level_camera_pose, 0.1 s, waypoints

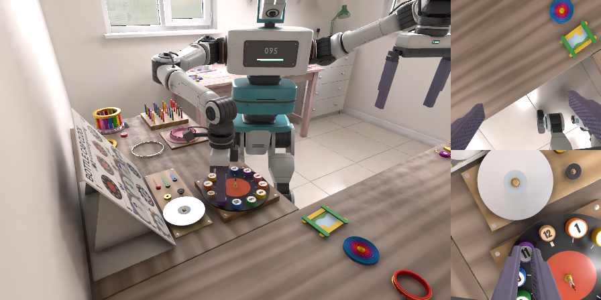R -8 481 592, 0 100 0, 8 0 100, 16. L 476 221 655, 0 100 0, -100 0 -10, 128. Base. Camera 537, 0 49 87, 100 -1 0
R498620398500600500508500600016 L619555414500600500400500490128 B500500500

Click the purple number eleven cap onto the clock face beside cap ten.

R498623398500600500507500600016 L619555414500600500400500492128
